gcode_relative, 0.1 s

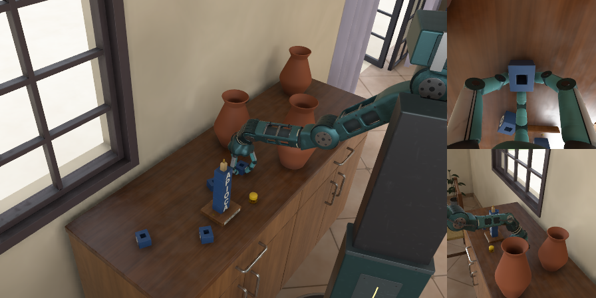R 239 517 23, 0 0 -100, -74 -68 0, 36, tips 0 -30 153, 26 15 153, -17 10 151. Base. Camera -996 283 1094, 77 19 -61, 27 -96 5

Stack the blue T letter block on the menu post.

G91 G1 X0.0 Y0.0 Z0.0 A0.0 B0.0 C0.0 S15.0
M100 (thumb) 0.0 2.9 -1.4
M100 (index) -3.7 -1.4 -2.3
M100 (middle) 2.1 -1.6 -1.8
